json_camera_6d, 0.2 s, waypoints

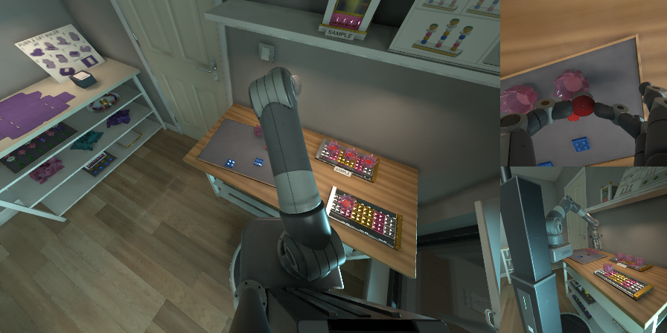R 180 -202 972, 1 54 84, 74 56 -37, 29, tips 0 -28 158, 30 95 176, 0 24 160, -30 95 176. Camera 824, 0 -53 -85
{"arm": {"position": [0.180, -0.202, 0.972], "rotation": [0.670, -0.629, 0.394, 0.742, 0.562, -0.365], "gripper": 0.029, "thumb": [0.000, -0.028, 0.158], "index": [0.030, 0.095, 0.176], "middle": [0.000, 0.024, 0.160], "ring": [-0.030, 0.095, 0.176]}}

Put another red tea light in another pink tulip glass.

{"arm": {"position": [0.170, -0.210, 0.993], "rotation": [0.699, -0.606, 0.379, 0.715, 0.594, -0.369], "gripper": 0.015, "thumb": [0.000, -0.024, 0.156], "index": [0.030, 0.094, 0.177], "middle": [0.000, 0.020, 0.158], "ring": [-0.030, 0.095, 0.176]}}
